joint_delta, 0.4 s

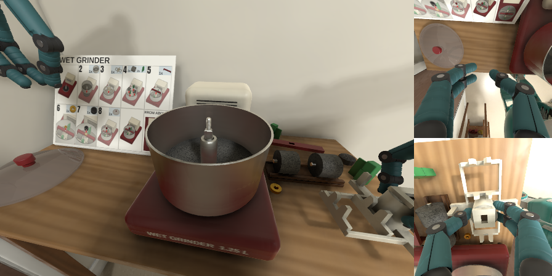R joints 63 90 -69 137 -104 71 77, 306 -300 87, 0 -1 -100, -98 21 -1, 34, tips 0 -25 144, 12 25 146, -12 26 146. L joints 90 75 -63 112 -82 93 -44, 438 243 244, 1 0 -100, -21 -98 0, 22, tips 0 20 146, 12 -19 147, -12 -19 146. Torso joints 465. Base. Head -2 32. Camera 197 -4 275, 85 -4 -53, -4 -100 0

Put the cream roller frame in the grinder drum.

R583564579526659570467485t500532485i500474491m500472490 L500500500500500500500499t500501500i500500500m500500500 B500500500
